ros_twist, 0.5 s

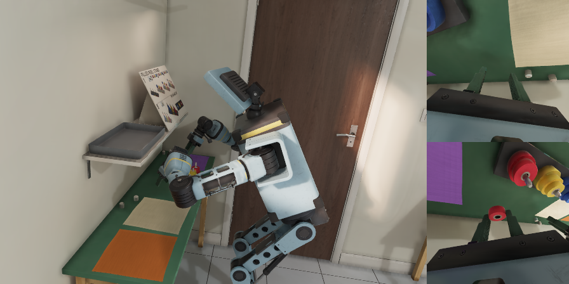R 482 -273 140, 42 28 -86, -56 83 -1, 35. L 541 25 86, 42 -24 -87, 49 87 -1, 50. Base. Camera 162 1384 804, 10 -94 -33, -99 -13 9

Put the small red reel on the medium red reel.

right_twist: {linear: {x: -0.113, y: 0.067, z: 0.045}, angular: {x: 0.01, y: 0.02, z: 0.48}}
right_gripper: {position: 0.030}
left_twist: {linear: {x: 0.118, y: 0.113, z: -0.055}, angular: {x: 0.00, y: 0.01, z: 0.35}}
left_gripper: {position: 0.047}
cmd_vel: {linear: {x: 0.000, y: 0.000}, angular: {z: 0.000}}
